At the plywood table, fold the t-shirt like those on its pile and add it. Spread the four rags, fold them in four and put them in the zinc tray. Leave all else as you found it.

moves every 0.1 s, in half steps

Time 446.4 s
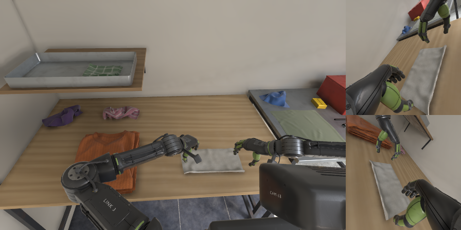C540 R584672380489599511430484569063t515508624i521585625m504586625r487586622l472588609e674606328 L526672384510599513440516422063t515492624i521415625m504415625r487414622l472412609e441622320

R476496494497470497500e481490518 L526496531497532503500
R474498496497470497500e481498521 L526496528497530503500
R471500496497468497500e479500524 L527498527497530503500
R471500496498470496500 L528498525499532504500
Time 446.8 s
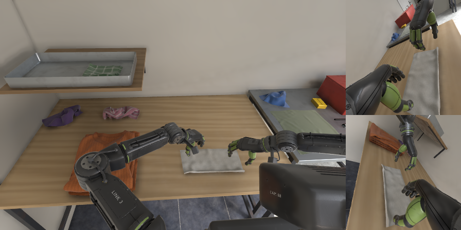C540 R579671379489599506415487551063t515508624i521586625m504586625r487586622l472588609e670605333 L532671391510599507423512438063t515492624i521414625m504414625r487414622l472412609e447621328

R467500495498470496500 L530502524499532504500
R464504495498470496500 L530506521499532504500
R464508495498472496500 L531508519499530504500
R461512495500472494500 L532510518499530504500
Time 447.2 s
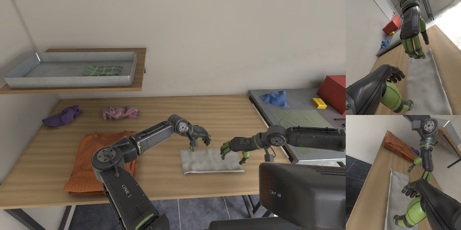C540 R571673378492600503406491532063t515508624i521586625m504586625r487586622l472588609e664607339 L539673396508600504410509458063t515492624i521414625m504414625r487414622l472412609e456624336

R459512495501472496500 L534512519499532504500
R457516494500470497500 L535516518499532504500
R457520494498470496500 L536520516499530504500
R454528494500470494500 L541528515500528506500
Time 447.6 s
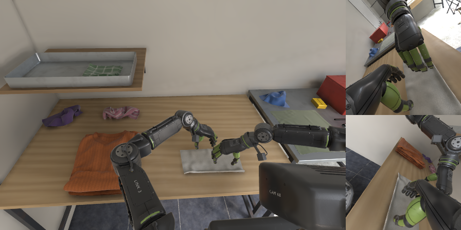C540 R562677378495600501401495511063t515508624i521586625m504586625r487586622l472588609e655612346 L546677400505600501402505480063t515492624i521414625m504414625r487414622l472412609e468628343

R452534494500472494500e443524535 L540536512499526507500e568514529
R464542495500480494500 L532546507500516506500
R479544497501488496500 L521548503502508504500
R490540496501494499500 L510542498
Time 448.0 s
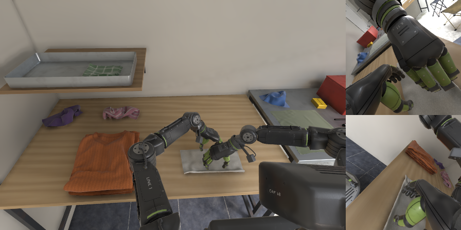C540 R555686377499600500400499495063t515508624i521586625m504586625r487586622l472588609e645617352 L553686402501600500400501493063t515492624i521414625m504414625r487413622l472412609e479633347

R497530497 L503530497
R500522497 L499520499
R500514497 L499514499
hold
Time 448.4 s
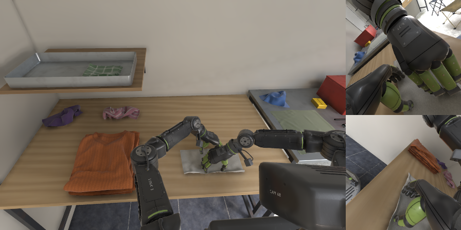C540 R554691377499600500400499494064t515508624i521586625m504586625r487586622l472588609e644621353 L554691402501600500400502493064t515493624i521414625m504414625r487413622l472412609e480636347

R501504499
hold
Rt501500500 L499504499
Rt501501500r500496500l501496500 Lt500498500r500504500l500504500
Rt501506500i500497500m500499500r500494500l501494500 Lt501493500i500503500m500501500r500506500l500506500
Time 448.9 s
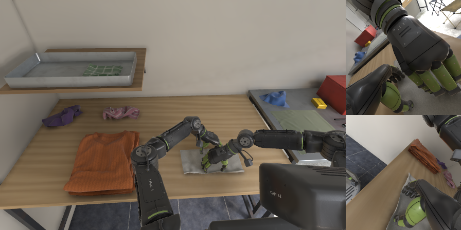C540 R554691377499600500400499494063t515508624i521586625m504586625r487584622l473585610e644621353 L554691402501600501400501493063t515493624i521414625m504414625r487416622l472415610e480636347

R501504499t501511500i500495500m500497500 L499506499t501489500i500505500m500502500
Rt501511500i500494500r500497500 Lt501489500i500505500m500503500r500503500
Rt501508500m500496500r500497500l499498500 Li500504500m500503500r500503500l500502500
Rt501506500i500497500m500496500r500496500l500497500 Lt500493500i500504500m500504500r500504500l500503500
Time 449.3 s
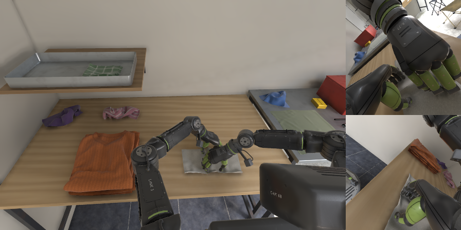C540 R554691377499600500400499494051t515515624i521580625m504582625r487579622l472581610e644621353 L554691402501600501400501493052t515485624i521419625m504417625r487421622l472419609e480636347

R500506497t500504500r500496500l500496500 Lt500496500r500504500l500504500
Ri500498500m500497500r500497500l500497500 Lt500495499i500504499m500504500r500503500l500503500
Rr500497500l500497500 Lt500496500i500503500r500503500l500503500
Rt501507500i500497500m500497500 Lt501492499i500505500m500504500
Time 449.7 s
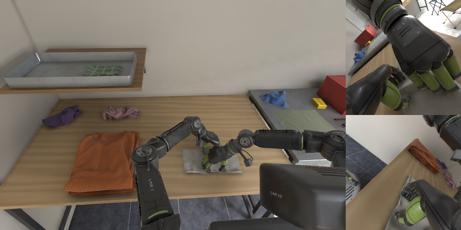C540 R554691377499600501400499494048t515516624i521578625m504580625r487575622l473577609e644621353 L554691402501600501400501493045t515482624i521422625m504421625r487425622l472423609e480636347

Rt501509499i500496500m500497500r500498500l500498500 Lt501494500r500502500l500502500
Rt501514498i500493499m500495499 Lt501489498i499506499m500504500r500503500l500503500
Rt501515497i500492498m500495499r500497500l500497500 Lt501492499i499506499m500504500r500503500l500504500
Rt501514498i500492499m500494500r500496500l500496500 Lt501491499i500506500m500504500r500503500
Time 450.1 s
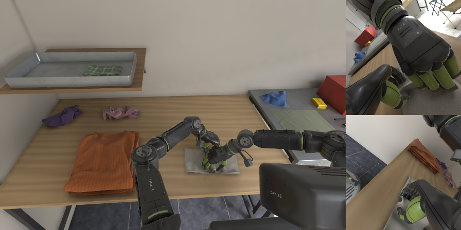C540 R554691377499600500400499494028t515530622i521570624m504574624r487572622l473574609e644621353 L554691402502600501400502493030t516472623i521428625m504426624r487428622l472427609e480636347

Rt501507499r500496500l500496500 Lt500495500m500504500r500503500l500503500
Rt501501501m500497501r500496500l500496500 Lt500499500r500504500l500503500
Rt501497501m500498500r500496500l500496500 Lm500503501r500504500l500504500
Rr500496500l500496500 Lt499502501r500503500
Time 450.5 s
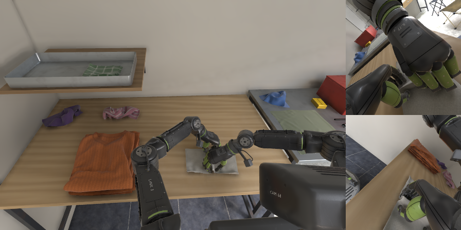C540 R554691377498600501400498494020t515533622i521567624m504570624r487567622l472569610e644621353 L554691402502600501400502493025t516470623i521430625m504429625r487433622l472431609e480636347

Rt500495501i500501500m500499500r500499500l500499500 Lt499503501i500501500m500501500r500501500l500501500
Rt500493502i500502501m500500501r500502500l500502500 Lt499504501i500499500m499500500r500499500l500499500
Rt500492502r500504500l500504500 Lt499506501i500500501m500501500r500497500l500497500
Rt500495502i500499501m500498501r500501500l500501500 Lt500503501i500502500m500504500r500499500l500499500
Rt501502500i500499500m500499500r500497500l500497500 Lt500497500m500501500r500502500l500502500
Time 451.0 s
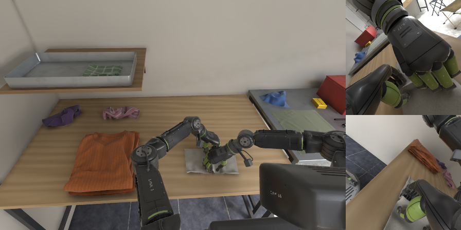C540 R554691377498600501400498494024t515530623i521568625m504569625r487569622l472571610e644621353 L554691402502600501400502493027t515473624i521431626m504431625r487432622l472429609e480636347

Rt501509498i500495499m500498499r500496500l500496500 Lt501488498i500506499m500502500r500504500l500504500
Rt501510498i500495499m500497500r500496500l500496500 Lt501485496i500507498m500502499
Rt501509498i500495499m500498500 Lt501486496i500508498m500504499r500502500l500502500
Rt501508498i500495499m500497500r500498500l500498500 Lt501491497i500506498r500502500l500502500
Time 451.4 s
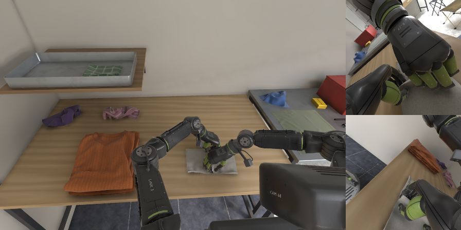C540 R554691377498600500400498494011t515539622i521563624m504566624r487564622l472566610e644621353 L554691402502600500400502493009t516459621i521437624m504434624r487435622l472433609e480636347

Rt501508497i499494498m500497499r500498500l500498500 Lt501493498i499506499m500503500l500502500
Rt501507498i499494499m500497500r500498500l500498500 Lt501492497i499507499m500503500r500502500l500502500
Rt501508497i500494498m500497499r500498500l500498500 Lt501488495i499509497m500504499r500502500l500502500
Rt502512495i500491497m500496499r500498500 Lt501487494i500510497m500505499r500503500l500502500
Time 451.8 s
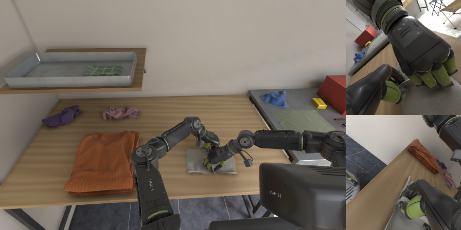C540 R554691377498600500400498494003t516544620i521560624m504563624r488561622l472563610e644621353 L554691402502600500400502493002t517455620i520439624m504437623r487438622l472436609e480636347

Rt502515494i500490497m501495499r500498500l500498500 Lt501486494i500511497l500502500
R501502499t502516493i499489497 Lt502485493i500512496m500504499l500502500
Rt503517492i499488496m500494499r500498500l500498500 Lt502484493i499513496m500505499r500502500l500502500
Rt503518491i499487495m500494498 Ll500502500
Ri500486495m500494498r500498500l500498500 Lt501483492i499514495m500505499r500502500
Rm500494498 Li500515495m500506498r500502500l500502500
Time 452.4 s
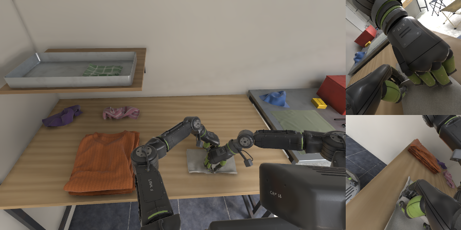C540 R554691377498600500400499494000t516545621i521560624m504561624r487558622l472560610e644621353 L554691402502600500400502493000t517454620i520439625m504440624r487442622l472440609e480636347

Lt502482491
Rt503519491m500493498r500499500
Ri499486495l501499500 Lm501506498r500501500l500501500
Rr500499500 Li499516494
Ri499485495r500498500
Rt502520490l500499500
Rm501493497
Ri498485494
hold
R503498497 L497500497t501481491
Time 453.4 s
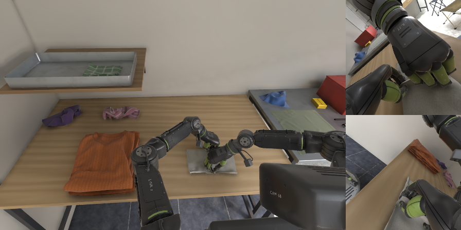C540 R554691377498600500400498494000t516545621i521559625m504560624r487556622l473558610e644621353 L554691402502600500400502493000t517454621i521440625m505441624r487444622l472442609e480636347

R501492499t503520490m500493497 L497492497
R501480499 L499482499m500506498r500501500l500501500
R500470497 L499472499
R500468497l500499500e501480499 L500466497t502481490i499517494m500507498
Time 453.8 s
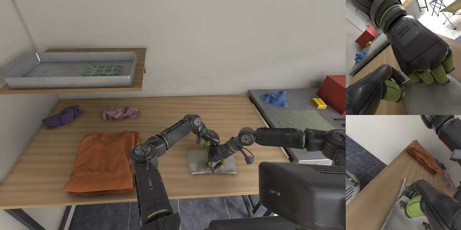C540 R554687377499600500400499494000t516546621i521559625m504560624r487556622l473558610e645619353 L554687402501600500400501493000t517454621i521439625m504441624r487444622l472442609e480634347

R500470497e501482499 L500466497
R500468497e501486499 L500468497r500501500l500501500
R500470497e501490499 L499470499t502480490i500518494
R500476497e503486497 L500476500m500507497
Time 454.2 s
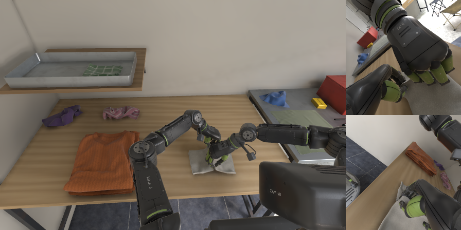C540 R554681377499600500400499494000t515546621i521559625m504560624r487556622l472557610e645616352 L554681402501600500400501493000t517454621i522440626m504442625r487445622l472443609e479631347

R499482499 L501482499r500501500
R499490499 L500488497t501478489l500501500
Li498518493
R501498499 Lr500501500
Lm501507497
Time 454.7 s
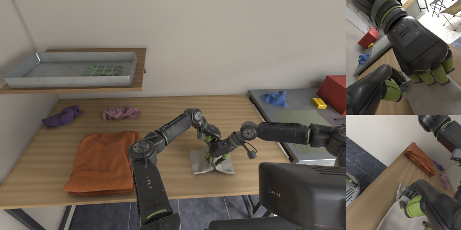C540 R554679377499600500400499494000t516546621i521559625m504560624r487556622l472557610e645614352 L554680402501600500400501493000t518454622i523440626m504442624r487446622l472444609e479630347

hold
Ll500501500
R500494497 L500496497e503490503
R500484497e499490501 L500486497e504482501
R499472499e499476501 L499470499e504474501
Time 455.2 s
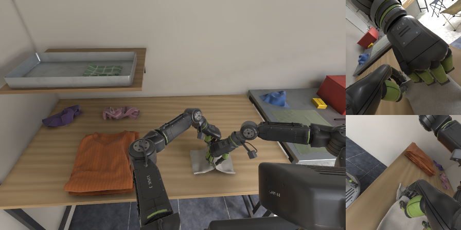C540 R554678377499600500400499494000t516546621i521559625m504560624r487556622l472557610e646613352 L554679402501600500400501493000t518454622i523440626m505442625r487447622l472445609e479628347

R499458499e499462501 L500456500e504460501
R500452497e499456501 L500452497e504454501
R500440497e500448500 L500440497e503448503
R500440497e500450500 L500440497e503450503
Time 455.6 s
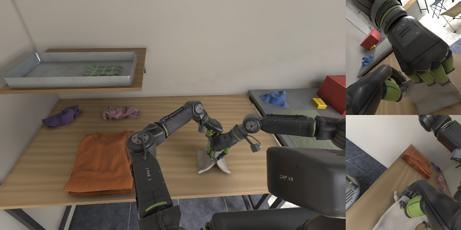C540 R554668377499600500400499494000t516546621i521559625m504560624r487556622l472557610e646603352 L554668402501600500400501493000t518454622i523440626m505442625r487447622l472445609e479618347

R500448497e499456501 L500448497e504454501
R500454497e499456501 L500452497e504456501
R500454497e499456501 L499454499e504456501
R499452499e499456501 L499454499e504456501
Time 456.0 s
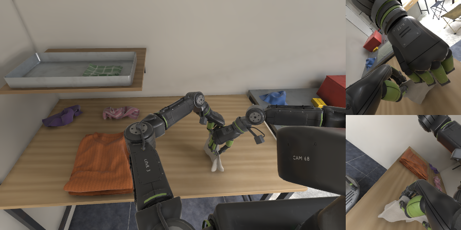C540 R554657377499600500400499494000t516546621i521559625m504560624r487556622l472557610e646593352 L554657402501600500400501493000t518454622i523440626m505442625r487447622l472445609e479608347

R500452497e499456501 L500452497e504456501
R500454497e499458501 L500452497e504456501
R500456497e499458501 L500456497e504458501
R500464497e496462502 L500464497e504462501
